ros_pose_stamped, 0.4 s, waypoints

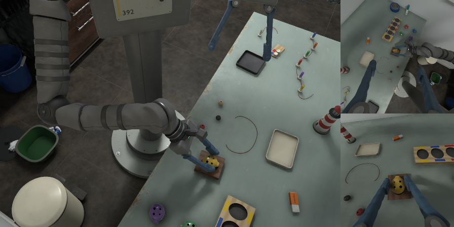R 530 111 54, 39 59 -71, 83 -55 0, 42. L 383 189 376, 43 -25 -87, -44 -90 4, 124. Camera 814 -111 870, -51 15 -85, 25 97 1
right_pose: {position: {x: 0.5303, y: 0.1109, z: 0.0544}, orientation: {x: -0.814, y: -0.437, z: -0.338, w: 0.181}}
right_gripper: {position: 0.0416}
left_pose: {position: {x: 0.3833, y: 0.1893, z: 0.3760}, orientation: {x: 0.943, y: -0.212, z: 0.245, w: 0.078}}
left_gripper: {position: 0.1240}

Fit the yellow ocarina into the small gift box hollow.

right_pose: {position: {x: 0.5300, y: 0.1108, z: 0.0417}, orientation: {x: -0.811, y: -0.441, z: -0.338, w: 0.184}}
right_gripper: {position: 0.0377}
